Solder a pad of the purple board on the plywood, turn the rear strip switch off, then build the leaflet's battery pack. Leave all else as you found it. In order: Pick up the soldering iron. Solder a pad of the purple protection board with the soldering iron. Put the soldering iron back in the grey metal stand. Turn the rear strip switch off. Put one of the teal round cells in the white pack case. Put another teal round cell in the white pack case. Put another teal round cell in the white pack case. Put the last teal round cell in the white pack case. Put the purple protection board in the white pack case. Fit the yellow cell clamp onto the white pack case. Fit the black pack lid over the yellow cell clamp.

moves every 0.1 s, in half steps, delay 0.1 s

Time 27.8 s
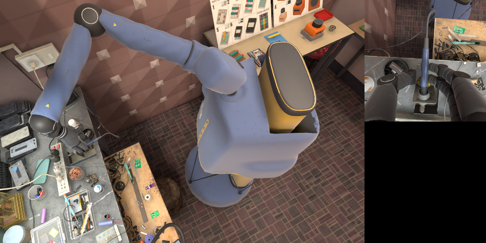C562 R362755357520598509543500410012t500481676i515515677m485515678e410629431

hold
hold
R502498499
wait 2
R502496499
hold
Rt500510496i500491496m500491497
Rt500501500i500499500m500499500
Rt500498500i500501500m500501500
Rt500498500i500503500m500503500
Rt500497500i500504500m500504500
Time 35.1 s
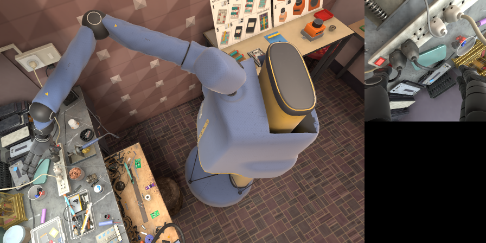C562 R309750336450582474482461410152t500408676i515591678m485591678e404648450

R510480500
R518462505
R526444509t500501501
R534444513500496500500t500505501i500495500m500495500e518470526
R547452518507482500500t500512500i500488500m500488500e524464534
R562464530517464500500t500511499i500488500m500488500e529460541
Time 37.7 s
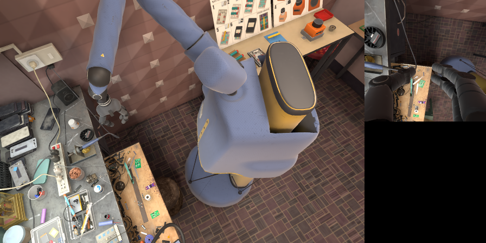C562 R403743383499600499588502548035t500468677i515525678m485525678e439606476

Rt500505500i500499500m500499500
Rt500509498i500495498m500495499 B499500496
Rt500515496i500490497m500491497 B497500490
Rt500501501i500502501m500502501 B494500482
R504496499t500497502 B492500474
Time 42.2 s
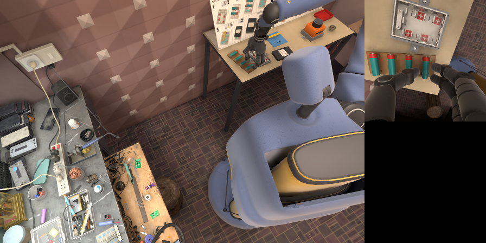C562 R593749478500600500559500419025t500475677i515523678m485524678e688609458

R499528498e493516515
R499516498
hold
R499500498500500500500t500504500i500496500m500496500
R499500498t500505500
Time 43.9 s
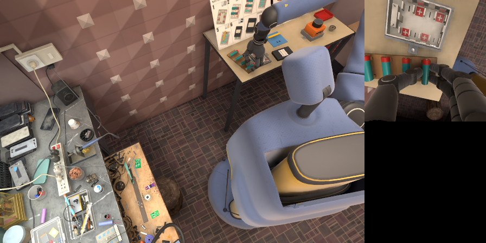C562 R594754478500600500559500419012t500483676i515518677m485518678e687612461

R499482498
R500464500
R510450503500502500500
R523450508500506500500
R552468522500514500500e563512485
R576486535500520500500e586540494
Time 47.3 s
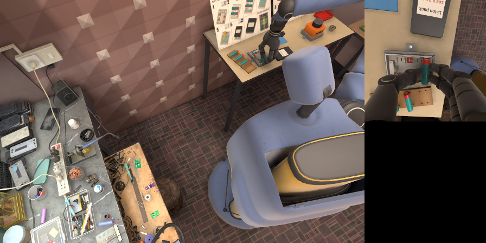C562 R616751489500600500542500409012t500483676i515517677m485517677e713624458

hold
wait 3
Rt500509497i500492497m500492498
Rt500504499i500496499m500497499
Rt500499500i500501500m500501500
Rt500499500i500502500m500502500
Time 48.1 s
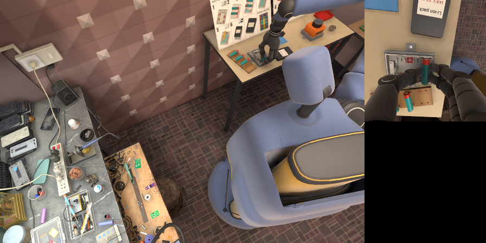C562 R616751489500600500542500409012t500482676i515517678m485517678e713624458

Rt500499499m500502500
Ri500502500
Rt500499500m500502500
R498482497t500496500i500505500m500505500
R492462496i500506500m500506500
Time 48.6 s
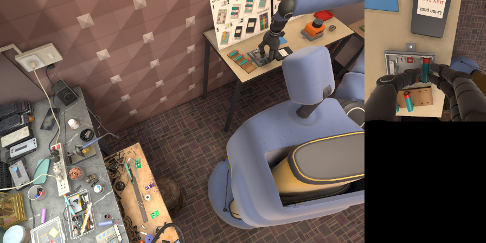C562 R616751489500600500542500409015t500481676i515519677m485519677e713624458

R461460496500494500500t500496500i500504500m500503500
R422476496500486500500e436480523
R390492496500480500500t500498501i500500501e406482537
R380496496502478499500m500500501e397486538
R396498495501480502500e413494532
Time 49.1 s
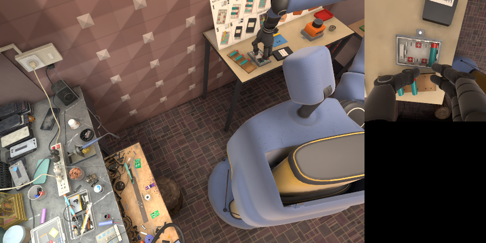C562 R603745489500600500550500413025t500476676i515524678m485523677e701619461

R428502494501486502500
R463502496501492502500
hold
hold
hold
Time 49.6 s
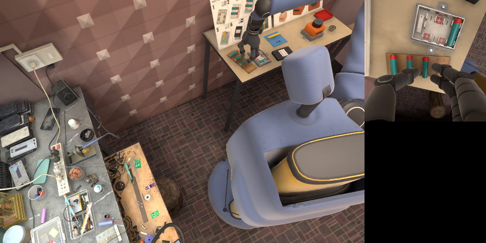C562 R587746488500600500559500419026t500475677i515524678m485523678e686617466

hold
R498514497
R497532495
R498540497
R496534498
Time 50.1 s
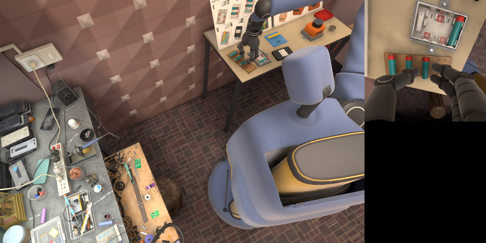C562 R586749488500600500559500419026t500475677i515524678m485523678e685620467

R499518498
hold
R499498498
Rt500504500i500495500m500495500
Rt500505500m500494500
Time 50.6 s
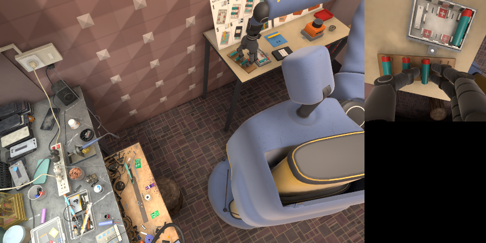C562 R586754488500600500559500419026t500475677i515524678m485523678e685623469

Rt500505500i500494500
Rt500505500i500494500m500494500
Rt500505500i500494500m500494500
Rt500501500i500499500m500499500
Rt500505498i500497498m500496498
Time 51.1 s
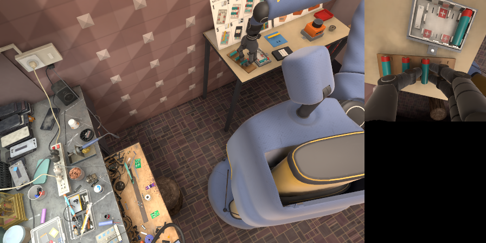C562 R586754488500600500559500419014t500481677i515517679m485517679e685622469

Rt500509496i500493497m500493497
Rt500512495i500491496m500491496
hold
Rt500512495i500490496m500490496
hold
Ri500491497
R499494498
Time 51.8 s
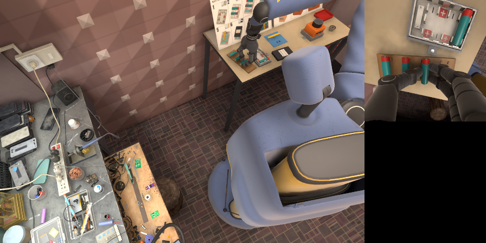C562 R586754488500600500559500419012t500482676i515517678m485517678e685623469

R499480498
R502462499e509482484
R514452502500504500500e521478478
R531454510500508500500e537482476
R559470525500514500500e558498479
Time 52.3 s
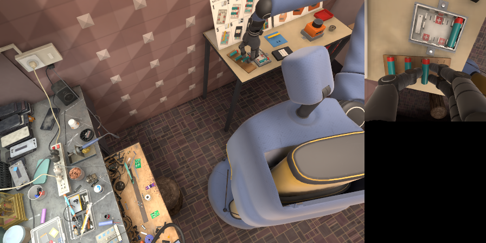C562 R588747489500600501558501418012t500482676i515517678m485517678e687619466

R584488536500518500500e574512477
R595498538500520500500e579518477
R587500534500520500500e571518479
R558508523499514498500
R530518511
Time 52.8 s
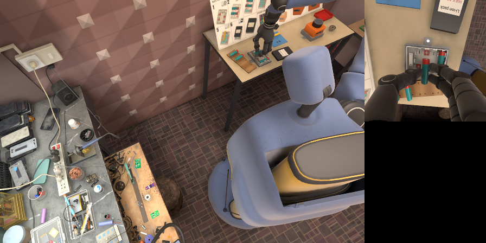C562 R609745498499600500544501410012t500482676i515517678m485517678e705620460

R510514503500502497500
hold
hold
hold
hold
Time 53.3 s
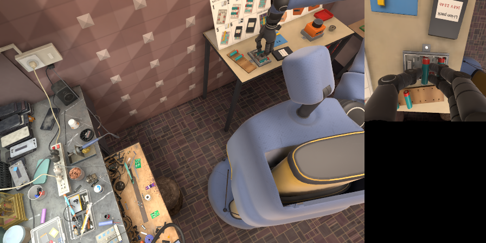C562 R612747499500600500542500409012t500482676i515517678m485517678e707622460

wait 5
R496500498
R496502498500498500500
R496504498
R497506500
R499506498
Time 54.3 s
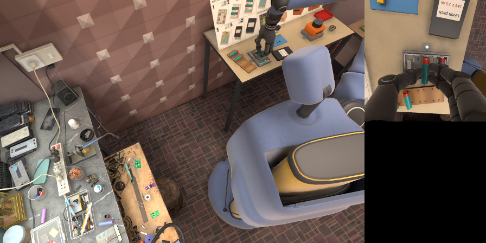C562 R611749499500600500543500410012t500482676i515517678m485517678e707623461

R499506498
R499506498
R498506497
R498506497
R499506498
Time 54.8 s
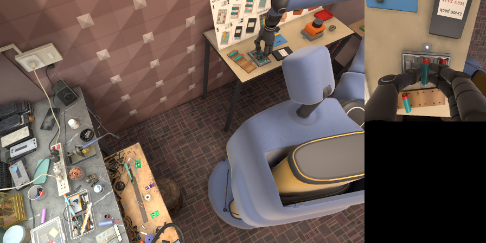C562 R612751499500600500543500410012t500482676i515517678m485517678e707624462

R499506498
R499506498
R498504497
R498506497
R499508498
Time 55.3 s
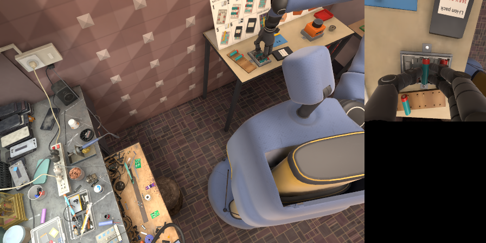C562 R612753499500600500543500410011t500482676i515517678m485516678e707625463

R499496498
hold
hold
hold
hold
hold
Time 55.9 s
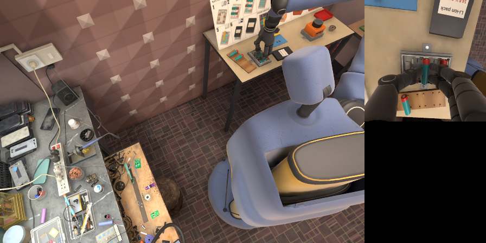C562 R612752499500600500543500410012t500482676i515517678m485517678e707625463

Rt500508497i500493498m500494498
Rt500502499i500498499m500498499
R497498500t500499500i500501500m500501500
Rt500498500i500502500m500502500
Rt500498500i500503500m500502500
hold
Rt500497500i500501500
hold
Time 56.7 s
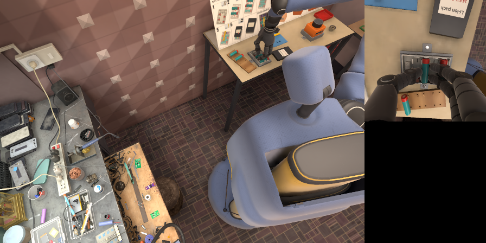C562 R611753499500600500543500410015t500482676i515520678m485519678e707626463

R499494498t500496501
R499478498t500496501
R493464497t500492501i500503500m500504500
R471460496502496499500t500494501
R446468496502490499500t500497500i500503500
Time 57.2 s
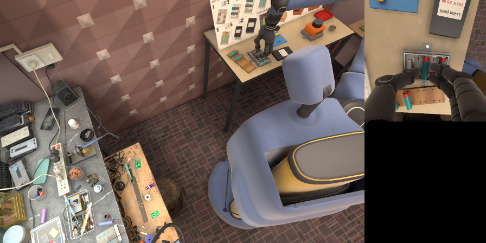C562 R611748499500600500543500410023t500476676i515521678m485521678e707624461

R414480496500486500500e430484522
R397492496500484500500t500501500m500501500e413488529
R394498496500482500500e409492530
R402498496500484500500
R428500494501488502500
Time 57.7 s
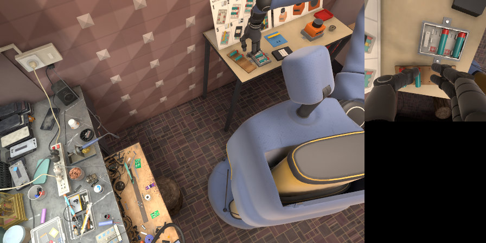C562 R588745498500600500555500417026t500475677i515523678m485523678e688619466

R455504495501492502500
R479502498
hold
hold
hold
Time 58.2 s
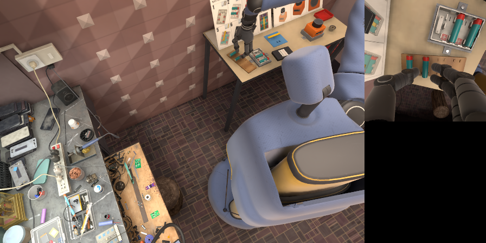C562 R579746498500600500559500419026t500475677i515523678m485523678e678620469

hold
R499514498
R499530498
R499540498
R497534500e492518513
R498518497e495510506
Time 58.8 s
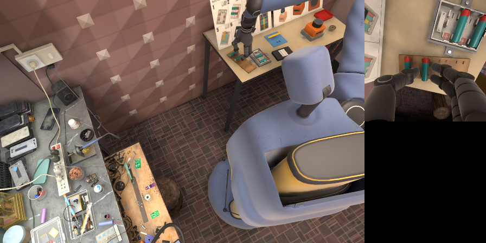C562 R579751498500600500559500419026t500475677i515523678m485523678e678623471

hold
hold
Rt500504500i500496500m500496500
Rt500505500i500495500m500495500
Rt500505500i500495500
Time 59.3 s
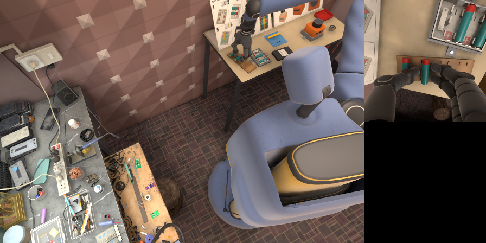C562 R579754498500600500559500419025t500475677i515523678m485523678e677624472

R499498498t500505500i500495500m500495500
Rt500505500i500495500m500495500
Rt500505500i500498500m500495500
Rt500503499i500498499m500498499
Rt500507497i500494498m500496498
Rt500511495i500491496m500492496
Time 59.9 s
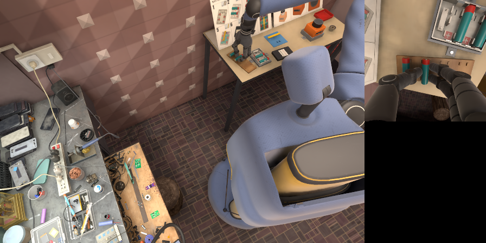C562 R579754498500600500559500419013t500482677i515518679m485517679e677624472

Rt500511495i500490496
Rt500512495i500489496m500490496
hold
Ri500490497
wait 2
R499478498
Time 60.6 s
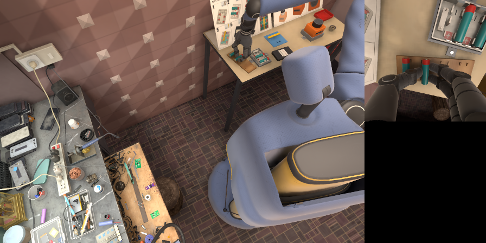C562 R579754498500600500559500419012t500483676i515517678m485517678e677624472

R499460498500504500500
R506452498500516500500
R513458501500534500500
R519472503500564500500e525504497
R524486503499592498500e528514502
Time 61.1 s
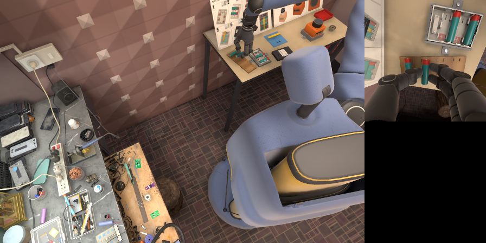C562 R581746498500600501549501413012t500483676i515517678m485517678e680621469

R527494503499604498500e533524506
R529498504500604500500e536528506
R532498504500606500500e538528505
R532496504500604500500e537528504
R529498504498604501500e534528503
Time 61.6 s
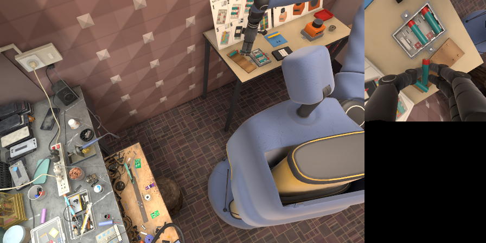C562 R589744500500600501463501407012t500483676i515517678m485517678e689626470

R529498504498604501500e534526503
R531498503499602498500e531524503
R532496504499604498500e533526501
R531498505500604500500e533524499
R531498505500604500500e533524499
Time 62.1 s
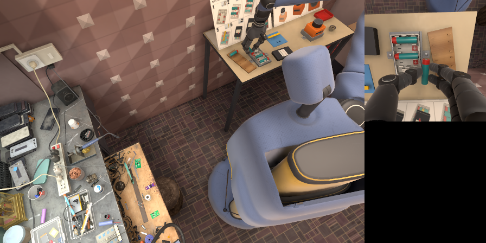C562 R597744501500600500403500474012t500483676i515517678m485517678e698632470

R529498504500602500500e533524499
R531496503499604498500e533524499
R531496503499602498500e525498487
R529498504500600500500e512458472
R524502503500584500500e510464476
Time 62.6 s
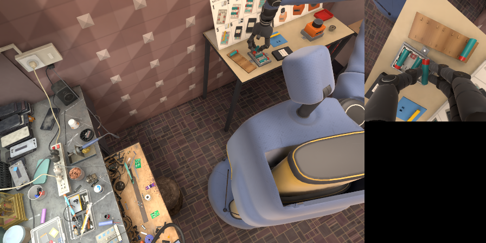C562 R606745503500600500422500563012t500483676i515517678m485517678e706635469

R514510502500554500500e510496493
R507520500500528500500e508516504
hold
hold
hold
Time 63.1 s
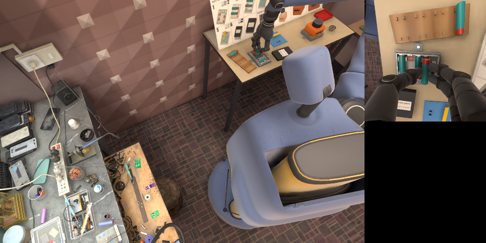C562 R609748504500600500457500590012t500483676i515517678m485517678e707631466

hold
hold
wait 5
R499500498500502500500
R499502498
R497504500500502500500
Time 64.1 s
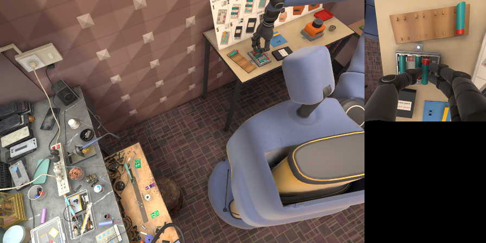C562 R609748504500600500457500590012t500483676i515517678m485517678e707631466

R497504500
R499504498
R499504498
R499504498
R499504498t500510496i500489496m500491497
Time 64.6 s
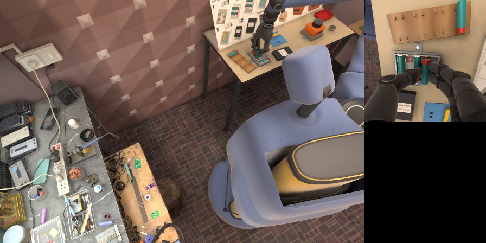C562 R609749504500600500458500591011t500483676i515517678m485517678e707633467

R499506498
R499498498
hold
hold
hold
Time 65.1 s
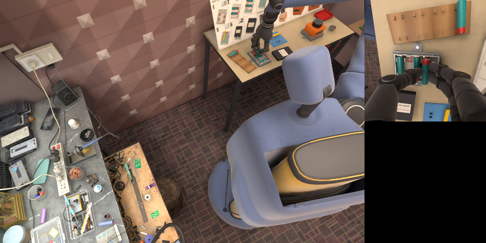C562 R609750504500600500458500591011t500483676i515517678m485517678e707633467

hold
hold
hold
Rt500506498i500492497m500493498
Rt500501500i500498500m500498500
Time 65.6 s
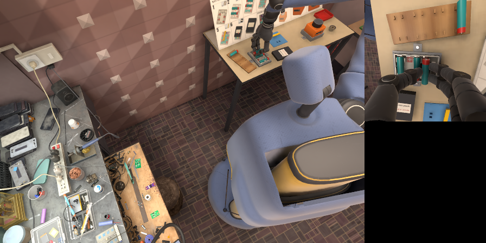C562 R609750504500600500458500591011t500483676i515517678m485517678e707633467

R499498496t500499500i500501500m500501500
Rt500498500i500503500m500502500
Rt500497500m500503500
R499498498m500502499
Rm500501500
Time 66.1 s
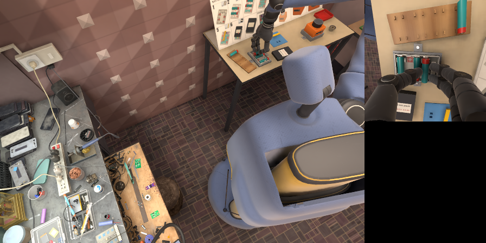C562 R609750504500600500458500591015t500482676i515520679m485520678e707633467

Rt500497501
R498492497t500493501i500504500m500503500
R493478497t500492501
R480468499500498500500
R446474503500492500500t500498500
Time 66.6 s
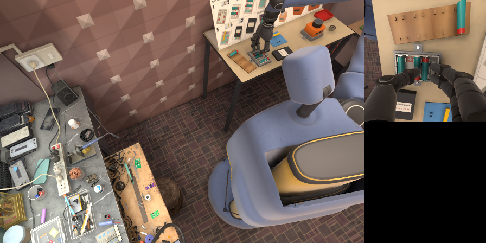C562 R609748504500600500458500591024t500476677i515523679m485523678e707632466

R417490507500488500500t500501500e426490527
R395498510502484499500e406490534
R389496509502484499500e403494532
R393496507501484502500e405498528
R406500505501486502500
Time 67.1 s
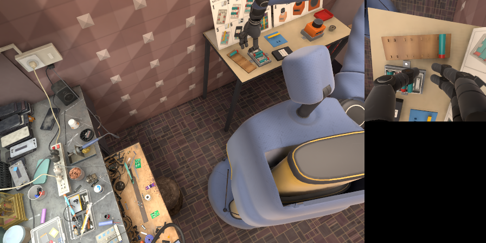C562 R588745506501600500449500586026t500475677i515524679m485524678e688629472

R430500505501488502500
R456502504501492502500
R481500501
hold
hold
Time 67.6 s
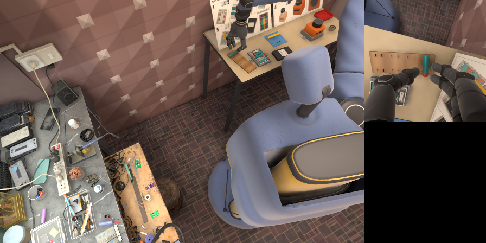C562 R573746507500600500441500581026t500475677i515524679m485524678e673629476

hold
hold
R496516498
R496532498
R496540498
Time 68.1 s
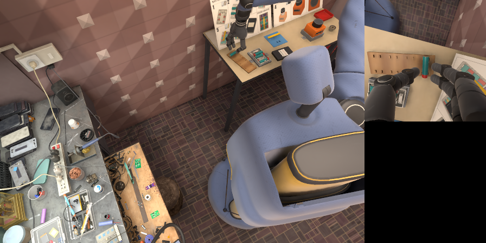C562 R572748507500600501441499581026t500475677i515524679m485524678e673630476

R496534498e492518510
R498518497e495510506
hold
R500498497500500500500
Rt500504500i500495500m500496500
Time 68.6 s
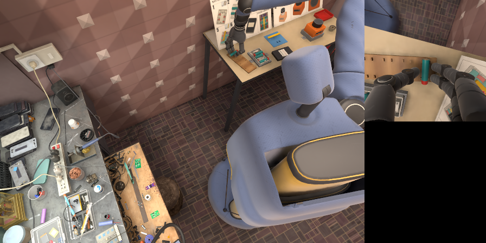C562 R572754507500600501441499581026t500475677i515524679m485524678e672633478

Rt500505500i500494500m500495500
Rt500505500i500494500m500495500
Rt500505500i500494499m500495500
Rt500505500i500494499m500495500
Rt500505500i500499500m500495500
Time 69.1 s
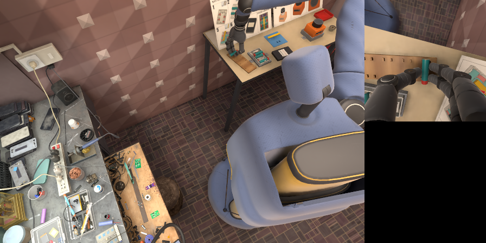C562 R572754507500600500441500581015t500481677i515518679m485518678e672633478

Rt500503499i500497499m500498499
Rt500507496i500493497m500495497
Rt500511495i500490496m500491496
Rt500511495i500490496
hold
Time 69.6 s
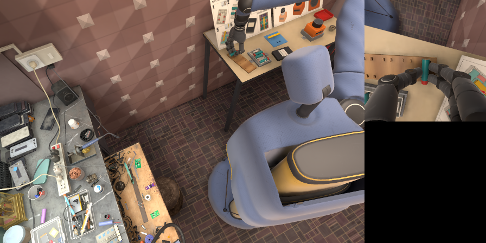C562 R572754507500600500441500581012t500482676i515517678m485517678e672633478

hold
R499478498
R499458498500496500500
R507450495500484500500
R518458490500466500500e516470481
R531474488502436499500e524470478
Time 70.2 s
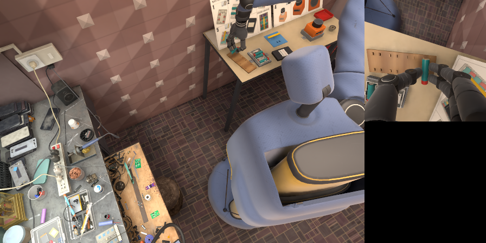C562 R573747507500600500435500576012t500483676i515517678m485517678e674630476

R540486484502412499500e530472477
R546496482499402498500e534476476
R548494481499400498500e537476476
R548498481500398500500e536480478
R548498481502398499500e536478475
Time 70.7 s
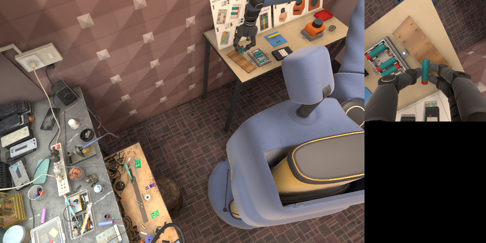C562 R585744503500600500400500506012t500483676i515517678m485517678e682622470

R547498484502400499500e536480475
R546496482500400497500e533478474
R546496482499400498500e533480474
R546496482500400500500e535482473
R546498482500404500500e535482473
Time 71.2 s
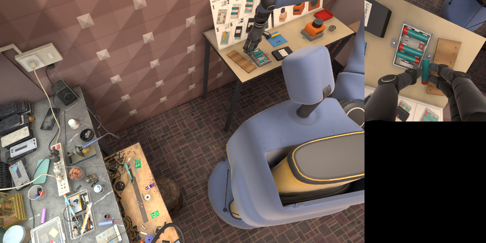C562 R597745499500600500434500425012t500483676i515517678m485517678e691616463

R546498482502404499500e533484474
R545496483502404499500e530486474
R545496483502404499500e530486474
R545496483500406497500e530486474
R534504486499426498500e529504489
